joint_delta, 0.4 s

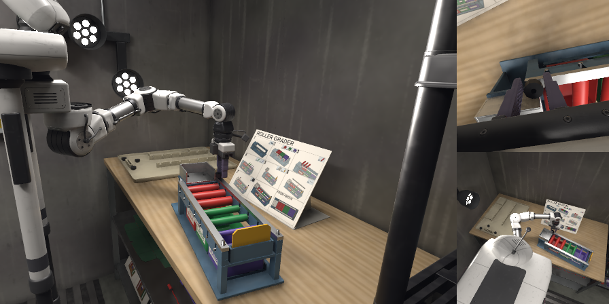R joints -37 106 91 105 75 85 -59, 713 -136 154, 1 0 -100, -14 -99 0, 33. Torso joints 637. Base. Camera 178 -1011 516, 52 81 -27, 85 -53 4

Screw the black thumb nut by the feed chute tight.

R493511510510486486360468 B500500500
